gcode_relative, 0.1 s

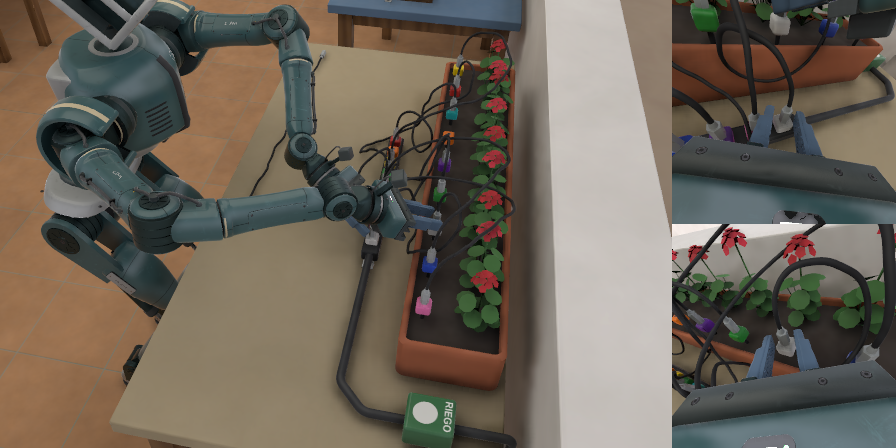R 726 -198 147, 78 42 -46, 47 -88 0, 28. L 604 -158 65, 78 -41 -47, -47 -88 0, 28. Base. Camera 735 -1097 1000, -15 70 -70, 98 21 0

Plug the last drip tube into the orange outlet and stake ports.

T1 G91 G1 X-13.1 Y-1.5 Z7.6 A-0.9 B0.6 C0.8 S28.1
T2 G91 G1 X-9.9 Y13.1 Z10.1 A0.2 B0.1 C-0.2 S28.3
